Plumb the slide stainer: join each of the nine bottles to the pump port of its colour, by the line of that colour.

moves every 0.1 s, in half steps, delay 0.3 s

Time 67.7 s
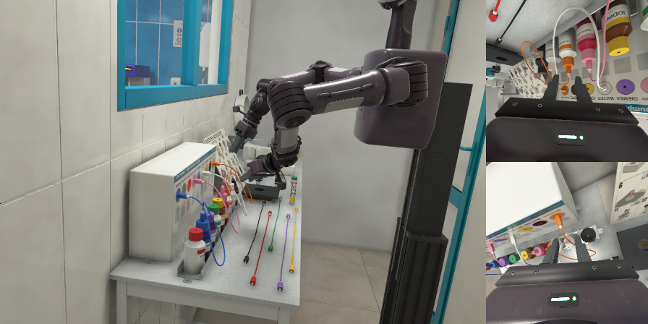C513 R499577620456590499543521588031e587491663 L512593577447565555422488439031e531514468

R562500499502530494500 L528500430467514488500e499472486
R560504501504530496500 L522506429467516488500e501472490
R558510503504530496500 L518512429465516488500e496472494
R556516505504530494500 L516516427465516490500e498476500
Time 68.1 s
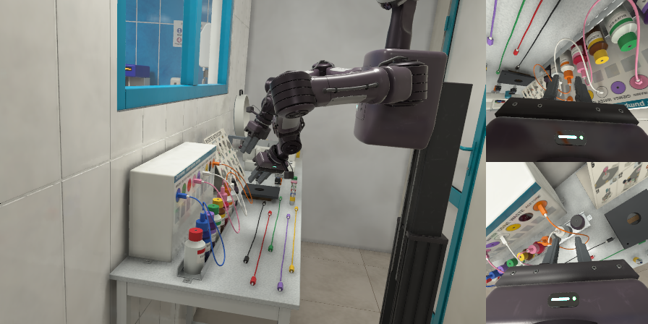C513 R510577620460591509559519578031e589491664 L518591565458579545415482451031e531509464

R555520509504530494500 L514516427467514490500e498478500
R553526511504530496500 L514514429467514488500
R547534515504530496500 L514514429467516488500
R539540518504530496500 L514516431467516488500
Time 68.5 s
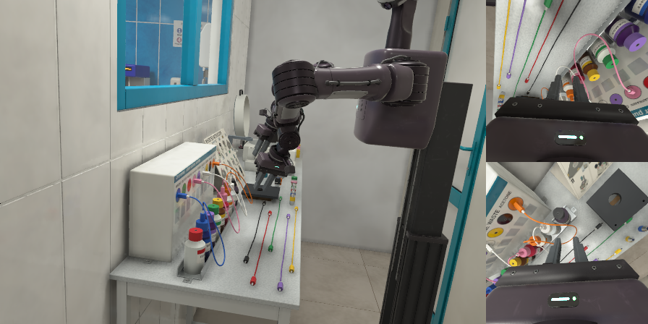C513 R524580622467592521578514561023e588492663 L523594548470592526408479468023e531502461

R533544520504530494500 L514520431465514488500
R527546523504530494500e473514487 L514522433467516490500
R521548521504530496500e471516486 L512526435467516490500
R517550521504528496500e471518488 L512534437467514490500
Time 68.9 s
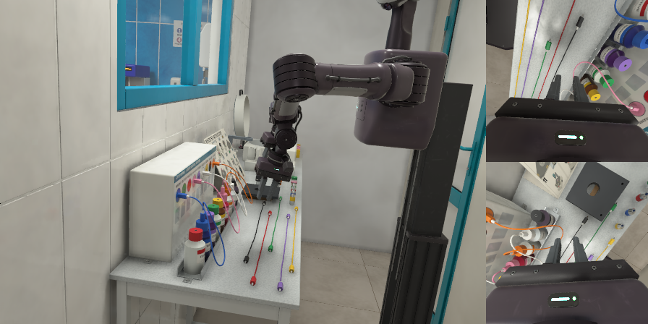C513 R533589626476592530590510542023e584495662 L525598533481598505403482485023e530500463

R515552521504528496500 L511542443467514490500
R511552519502530496500 L509550453467516490500e489514561
R507554518502530496500 L508558463467516488500e488510579
R505554518504530496500 L502566472469514490500e495526582
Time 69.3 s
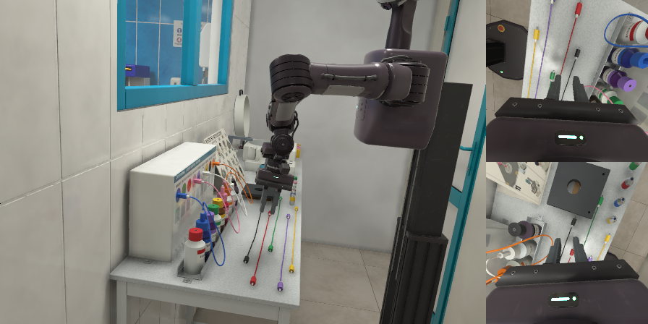C513 R536599631486592536597506523023e580498660 L528604521487598486401487498023e529500467

R503554516504530496500 L501574482473514491500
R497554512504528496500 L485580489482510493500
R495558512502526496500 L460576494492504496500
R493556510502520498500 L444556499
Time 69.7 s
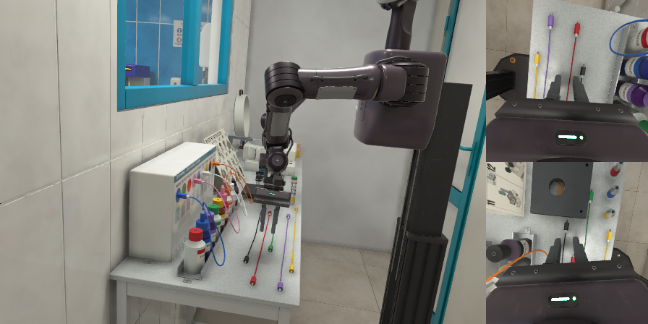C513 R537611635498592540600502500023e575504656 L528618514493593464401497512023e527504482

R492548508502510500500 L440526503500500502500
R496530506 L456506506
L480498503
R502500498
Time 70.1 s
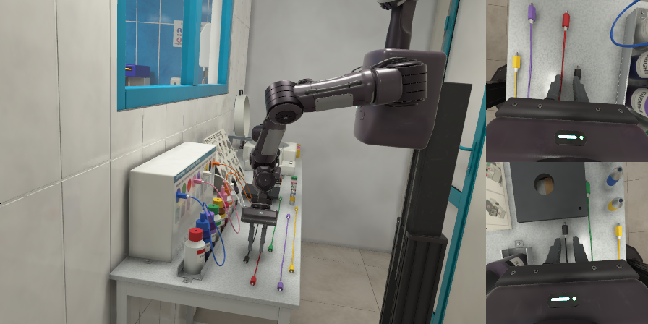C513 R535625639507591541598500483023e569513649 L517633513494591458401500515023e530516493

hold
hold
hold
hold
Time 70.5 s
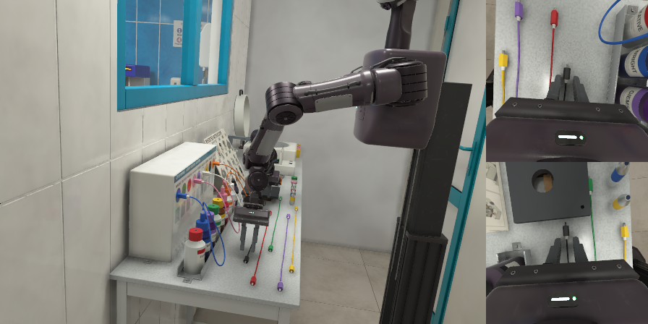C513 R535627639507591541598500483023e569514649 L514633514493590458401500515023e530516494

L504498498
hold
hold
hold
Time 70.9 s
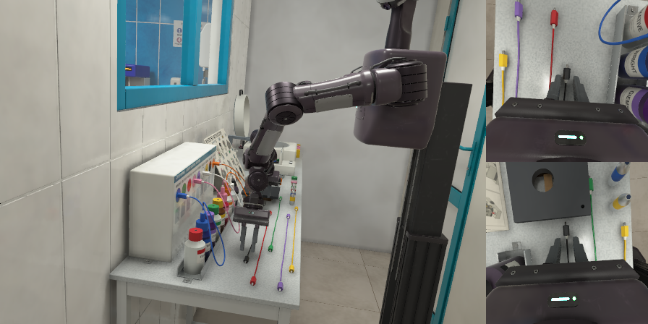C513 R535627639507591541598500483023e569514649 L514633514493591458401500515023e530516494

R502514508 L502504496
R503530518500502500500 L500508492500502500500
R505538520 L500512492
R505538520500502500500 L501516490
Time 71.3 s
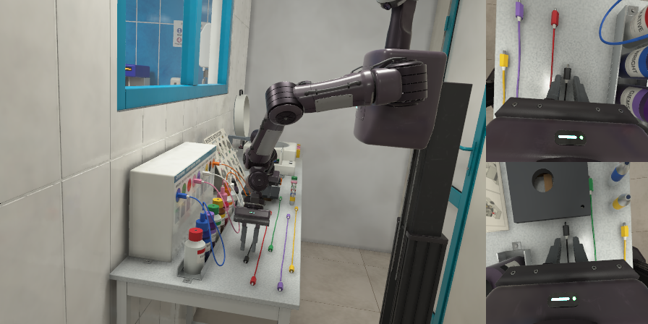C513 R535628640507591541598500483023e569515649 L515633514493591458401500515023e530516494

R505532516e493514488 L501518490e506522494
R505522510 L499518488e506522494
R502512504 L501514490e506520494
L500506494e506516494
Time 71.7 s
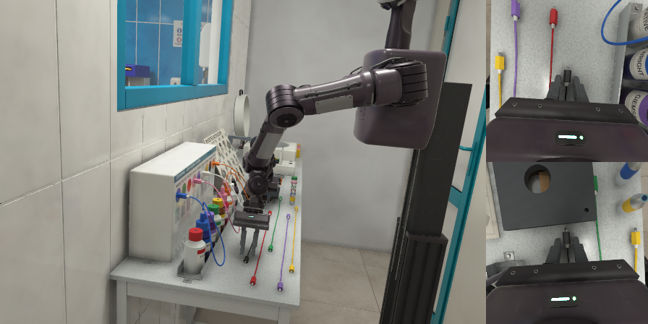C513 R535636644508591541598500481023e569518648 L514636512493590458401500516023e531518494

R502500500
L502500498
hold
R502500498500500500477 L502498500500500500477
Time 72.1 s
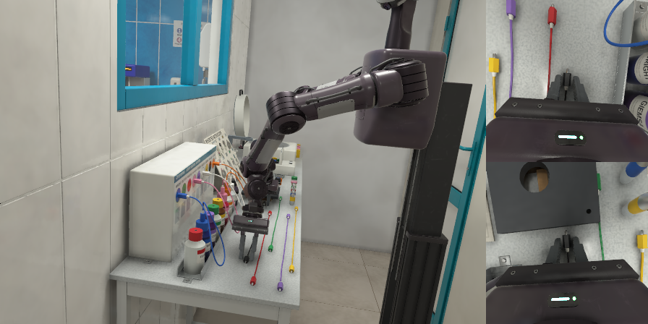C513 R535639645508591541598500481023e568519647 L514639511493590458401500516023e532522491

hold
hold
hold
hold
hold
